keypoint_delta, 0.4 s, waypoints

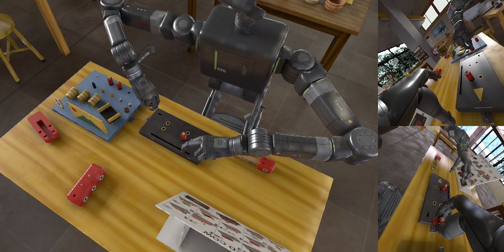R -140 829 653, -1 100 0, 67 0 -74, 14, tips 15 31 124, 24 59 125, 5 60 125, -10 42 56, -22 42 51. L 47 820 431, -43 90 5, 90 43 -10, 96, tips 15 12 123, 23 -106 124, 6 -106 125, -10 -40 66, -21 -39 60. Base. Camera 900, 1 83 55, 100 -1 0

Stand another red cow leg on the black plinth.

R609499426508500485495499510t502515496i498492497m500493497r500499501l501500500 L500500499500500501500500501t500500500i499500500m500500500r500500500l500500500 B500500500
